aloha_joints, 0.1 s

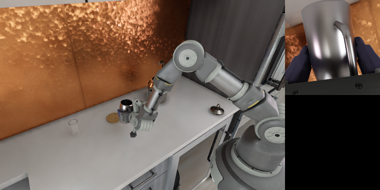R joints 17 54 14 108 52 -64 -16, 608 -215 152, 55 -75 -38, 83 55 11, 73. Torso joints 309. Camera 400 489 751, 14 -82 -56, -99 -17 0
[0.300, 0.947, 0.240, 1.886, 0.915, -1.114, -0.281, 0.78, 0.309]

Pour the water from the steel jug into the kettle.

[0.416, 0.910, 0.198, 1.886, 0.804, -1.036, -0.215, 0.67, 0.309]
